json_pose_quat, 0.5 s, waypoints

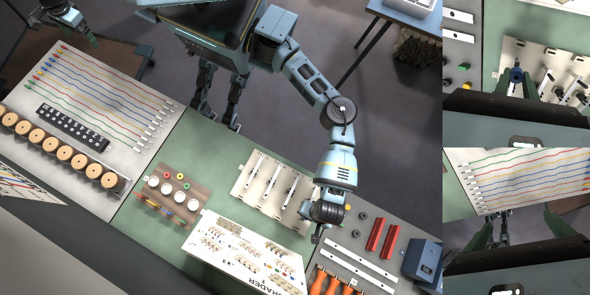R 362 -338 381, 0 0 -100, 0 -100 0, 110. L 484 658 103, 1 1 -100, -1 -100 -1, 26. Base. Camera 682 399 1107, -27 -15 -95, -48 88 0
{"right": {"position": [0.362, -0.338, 0.381], "rotation": [0.001, -1.000, 0.000, -0.001], "gripper": 0.110}, "left": {"position": [0.484, 0.658, 0.103], "rotation": [0.005, -1.000, 0.007, -0.005], "gripper": 0.026}, "base": [0.000, 0.000, 0.000]}

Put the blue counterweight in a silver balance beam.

{"right": {"position": [0.362, -0.337, 0.381]}, "left": {"position": [0.485, 0.658, 0.076], "gripper": 0.001}}
